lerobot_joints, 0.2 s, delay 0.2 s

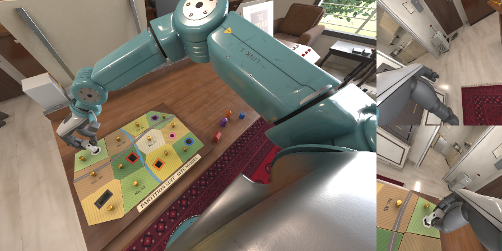R joints 123 9 -119 84 109 -28 6, 573 75 69, -3 4 -100, 47 88 3, 10, tips 15 34 124, 24 62 126, 6 56 125. L joints 119 145 -35 119 105 -113 13, 95 539 309, 0 0 -100, -78 -63 0, 96, tips 15 12 123, 21 -106 124, 4 -106 125. Torso joints 153. Base. Head -39 52. Camera 199 -48 437, 48 -39 -78, -63 -78 0
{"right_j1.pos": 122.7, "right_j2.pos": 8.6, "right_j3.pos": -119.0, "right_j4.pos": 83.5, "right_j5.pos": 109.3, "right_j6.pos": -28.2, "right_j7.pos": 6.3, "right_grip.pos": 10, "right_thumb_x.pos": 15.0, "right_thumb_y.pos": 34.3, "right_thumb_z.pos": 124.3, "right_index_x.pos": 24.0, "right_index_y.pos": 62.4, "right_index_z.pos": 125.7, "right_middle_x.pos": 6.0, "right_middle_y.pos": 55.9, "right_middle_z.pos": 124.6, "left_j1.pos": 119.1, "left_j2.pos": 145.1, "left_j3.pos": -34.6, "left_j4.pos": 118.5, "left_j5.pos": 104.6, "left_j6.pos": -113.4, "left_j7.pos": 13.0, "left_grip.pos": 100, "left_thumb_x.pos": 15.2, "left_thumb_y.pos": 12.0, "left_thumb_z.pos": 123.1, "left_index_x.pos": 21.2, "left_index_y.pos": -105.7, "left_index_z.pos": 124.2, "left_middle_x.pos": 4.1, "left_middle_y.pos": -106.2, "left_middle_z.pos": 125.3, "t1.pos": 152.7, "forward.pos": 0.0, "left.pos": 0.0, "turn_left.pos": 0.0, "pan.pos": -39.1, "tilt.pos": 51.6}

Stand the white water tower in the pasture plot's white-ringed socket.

{"right_j1.pos": 122.3, "right_j2.pos": 9.0, "right_j3.pos": -119.2, "right_j4.pos": 83.9, "right_j5.pos": 108.6, "right_j6.pos": -27.1, "right_j7.pos": 6.2, "right_grip.pos": 0, "right_thumb_x.pos": 17.4, "right_thumb_y.pos": 49.6, "right_thumb_z.pos": 119.6, "right_index_x.pos": 21.8, "right_index_y.pos": 50.5, "right_index_z.pos": 121.7, "right_middle_x.pos": 5.7, "right_middle_y.pos": 51.2, "right_middle_z.pos": 121.9, "left_j1.pos": 119.1, "left_j2.pos": 145.1, "left_j3.pos": -34.6, "left_j4.pos": 118.5, "left_j5.pos": 104.6, "left_j6.pos": -113.4, "left_j7.pos": 13.0, "left_grip.pos": 100, "left_thumb_x.pos": 15.2, "left_thumb_y.pos": 12.0, "left_thumb_z.pos": 123.1, "left_index_x.pos": 21.2, "left_index_y.pos": -105.7, "left_index_z.pos": 124.2, "left_middle_x.pos": 4.1, "left_middle_y.pos": -106.2, "left_middle_z.pos": 125.3, "t1.pos": 152.6, "forward.pos": 0.0, "left.pos": 0.2, "turn_left.pos": 0.0, "pan.pos": -39.1, "tilt.pos": 51.6}
